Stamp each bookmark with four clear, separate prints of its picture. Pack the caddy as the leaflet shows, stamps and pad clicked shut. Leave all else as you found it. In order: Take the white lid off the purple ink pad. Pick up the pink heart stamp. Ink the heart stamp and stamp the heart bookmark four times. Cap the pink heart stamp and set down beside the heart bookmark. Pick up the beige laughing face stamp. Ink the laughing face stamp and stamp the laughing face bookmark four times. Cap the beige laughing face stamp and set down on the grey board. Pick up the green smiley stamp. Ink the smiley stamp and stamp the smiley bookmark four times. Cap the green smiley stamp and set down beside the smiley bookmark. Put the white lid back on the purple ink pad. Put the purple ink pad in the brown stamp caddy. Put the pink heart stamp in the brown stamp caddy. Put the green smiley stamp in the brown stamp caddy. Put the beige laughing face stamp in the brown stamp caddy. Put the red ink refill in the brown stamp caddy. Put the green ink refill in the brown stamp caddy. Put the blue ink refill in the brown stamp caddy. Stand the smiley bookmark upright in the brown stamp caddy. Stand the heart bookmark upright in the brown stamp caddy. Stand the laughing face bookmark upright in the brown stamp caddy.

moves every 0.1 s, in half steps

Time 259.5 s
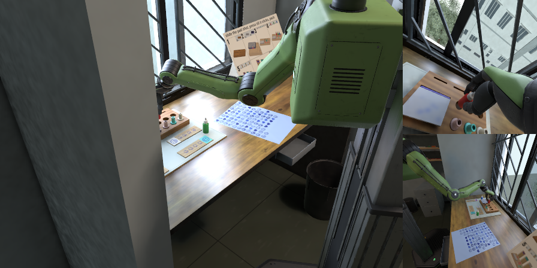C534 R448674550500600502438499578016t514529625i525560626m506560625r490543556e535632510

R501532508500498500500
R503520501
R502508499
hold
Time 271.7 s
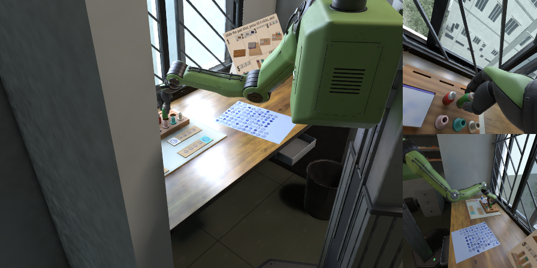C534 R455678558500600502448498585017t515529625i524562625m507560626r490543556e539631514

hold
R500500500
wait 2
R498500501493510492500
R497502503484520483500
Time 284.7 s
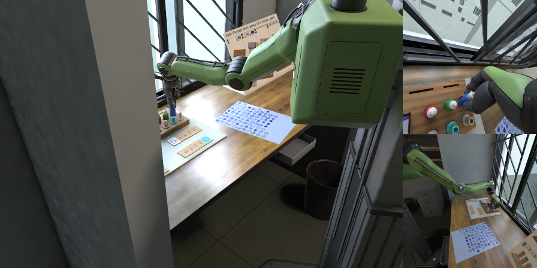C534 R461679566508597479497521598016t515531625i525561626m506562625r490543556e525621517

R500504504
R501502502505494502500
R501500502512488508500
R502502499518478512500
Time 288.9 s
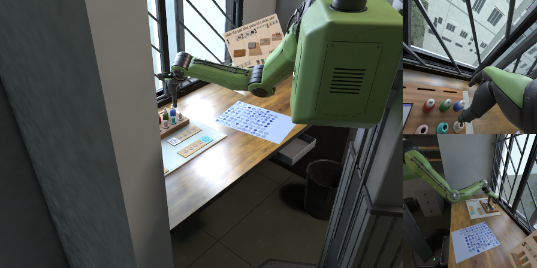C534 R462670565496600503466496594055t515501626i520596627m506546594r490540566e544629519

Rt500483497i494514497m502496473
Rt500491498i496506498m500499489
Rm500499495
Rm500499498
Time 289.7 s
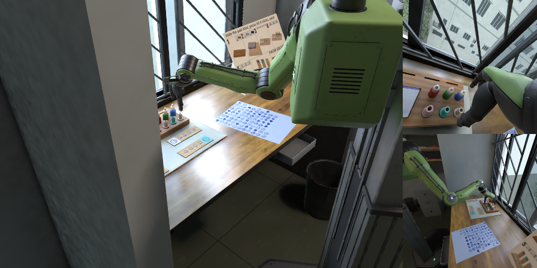C534 R469670557499600506459494591051t515501624i515590626m506543574r490540566e550632518

R568502411505476491500t500513500i500492499
R569500408503476492500t500512500i500489500
R568502406502474495500t500511500i500488500
R566502405500468496500t500503500i500497500
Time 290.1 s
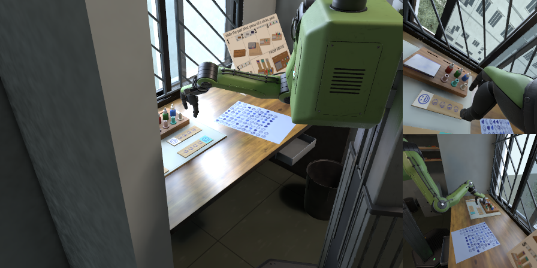C534 R483670539502600509443494582031t515515624i515578625m506543574r490540566e568635517

R566506407501464497500t500508499i500494499m500500498r500500498
R562508411501462497500t500502500i500497500m499500500r500500501
R550514426500466500500t500499500i500499500m500500501r500500501
R532522446497474499500t500504500i500494500m500500499r500501500
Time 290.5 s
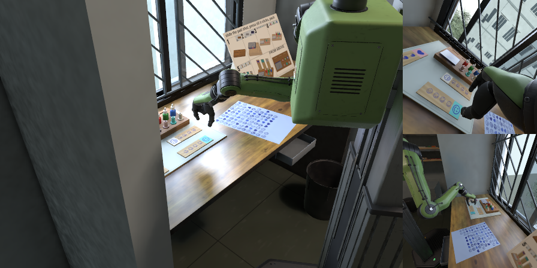C534 R495671523500600510424494565027t515517624i515576625m506543574r490540566e585634514

R513540473494488500500t500499500i499500500m500500501r500501500
R496562495489504500500t500505500i500496500m500500499r500500499
R485570510488512498500t500499500i500503500m500500501r500499501
R481560516490512497500i500502500
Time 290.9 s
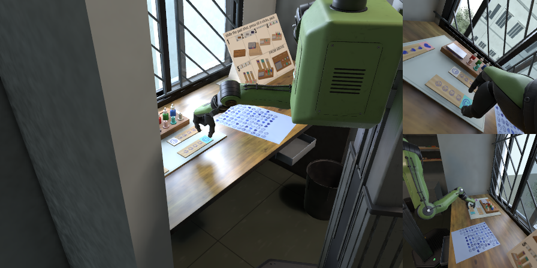C534 R494683523502600504426499567024t515520624i515574625m506543574r490540566e587637509

R484538515
R492518507
R499502503500502500500
hold
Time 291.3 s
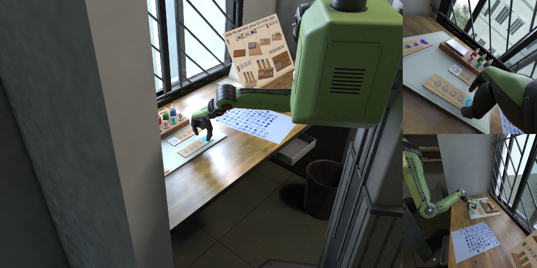C534 R493686524502600502427500569026t515519624i515575625m506543574r490540566e584638507

hold
hold
R500500500
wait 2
R499512503500498504500
R497524503498498507500
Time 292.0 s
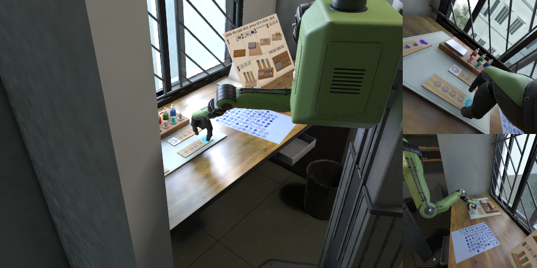C534 R492687524501600502427500568026t515519624i515575625m506543574r490540566e585638508

R500530504497498508500
R501524502
R502516499499500503500
hold
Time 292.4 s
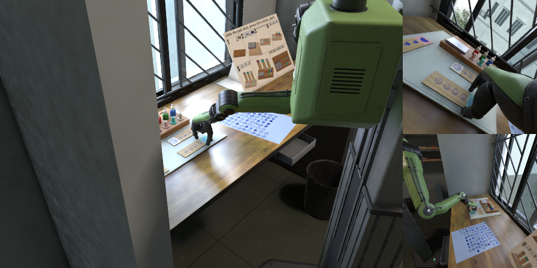C534 R492692525498600500426498568026t514519624i515575625m506543574r490540566e586638507

hold
Rt501503500i500496500
Rt501511500i500488500
Ri500491500
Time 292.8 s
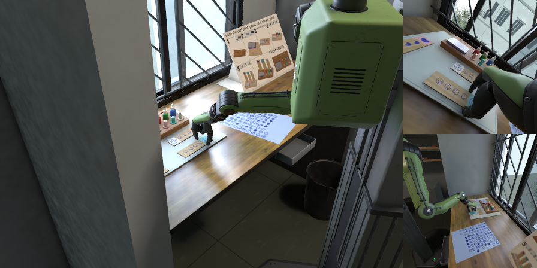C534 R492692524497600500426498568023t513520624i515573626m506543574r490540566e586638506

Rt502502500i500498499r500500499
Rt502508498i501492498m500500498r500501498
Rt502511498i501489498m500500497r500500497
Rt502513498i501489498m500500497r500500497
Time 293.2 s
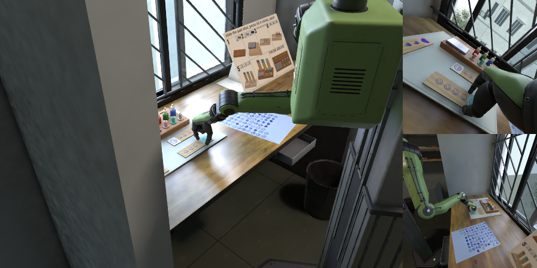C534 R492691524497600500426498568016t514525624i515568625m506543572r490540564e586638507

Rt502511498i502489498m500500497r500500497
Rt502511498i502488497m500500497r500500497
Rm500500497r500500497
hold
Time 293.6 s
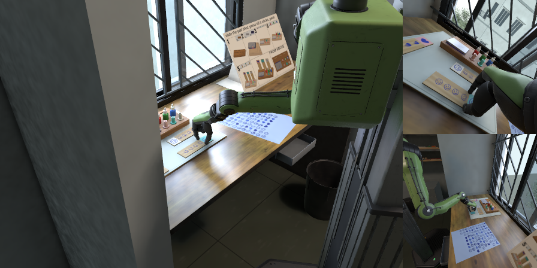C534 R492691524497600500426498568015t514526624i515569625m506543569r490540561e586638507

R502506506m500500497r500501497
R514506520503500497500
R529506536508500493500m500500497r500501498
R540506547511500489500
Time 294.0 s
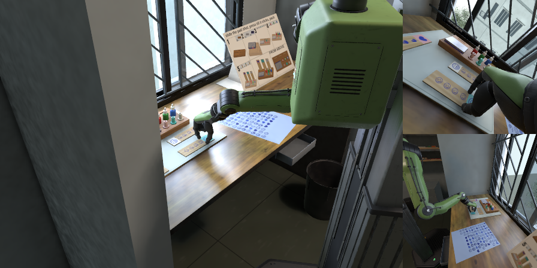C534 R494691527499600502426498568015t518526624i516568625m506543565r490541558e587637509

R546506551511500489500m500501498r500501499
R547506552511500489500
R547506552511502489500
R543508550511502489500m500501499r500501499
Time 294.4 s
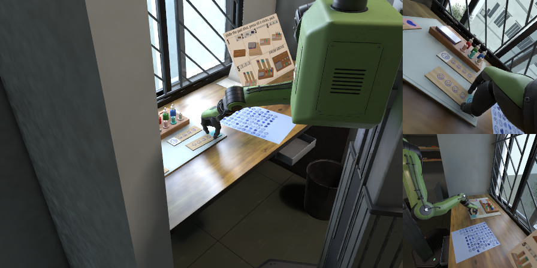C534 R502691535505599509426498568016t520526624i516569625m506544564r490542557e592631516

R537508545509500490500
R527508535t496505499i500494499m500500502r500500501
Rt495494500i500504500m500500506r500498506
Rt494487500i499512500m500499510r500498507
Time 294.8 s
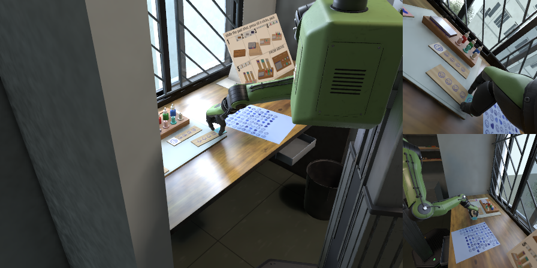C534 R507691540508599513426498568016t521527624i515569625m506545566r490542558e594627519

Rt494484501i500513500m500499508
R507506512501500497500t494483501i500510500r500499505
Rt496486501i500503500m500500502
R505504507t495485500
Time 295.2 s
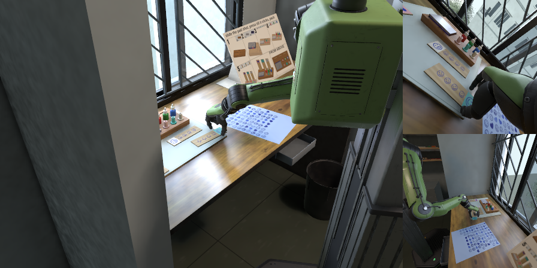C534 R507692540509599513426498568030t517519624i515582625m506544574r490540565e594627519

Rt495485500i500499500
Rt496485500
R507502508t497487500
R511500513503500497500t498488500
